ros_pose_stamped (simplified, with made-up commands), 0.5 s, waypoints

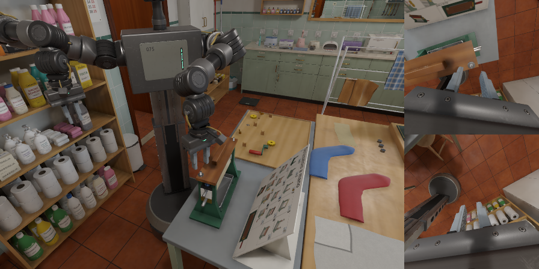R 348 -391 1231, 0 0 -100, 48 -88 0, 24. L 615 19 1121, 1 -1 -100, 35 -94 1, 39. Base. Camera 1166 -128 1614, -80 23 -55, 29 96 -3
right_pose: {position: {x: 0.3482, y: -0.3906, z: 1.2306}, orientation: {x: 0.969, y: 0.249, z: 0.000, w: 0.001}}
right_gripper: {position: 0.0239}
left_pose: {position: {x: 0.6155, y: 0.0189, z: 1.1209}, orientation: {x: 0.984, y: 0.177, z: 0.004, w: 0.004}}
left_gripper: {position: 0.0387}
base: {forward: 0.0000, left: 0.0000, turn_left: 0.000}

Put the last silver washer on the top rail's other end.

right_pose: {position: {x: 0.3485, y: -0.3908, z: 1.2303}, orientation: {x: 0.969, y: 0.248, z: 0.000, w: 0.001}}
left_pose: {position: {x: 0.6148, y: 0.0197, z: 1.1240}, orientation: {x: 0.984, y: 0.177, z: 0.002, w: 0.003}}
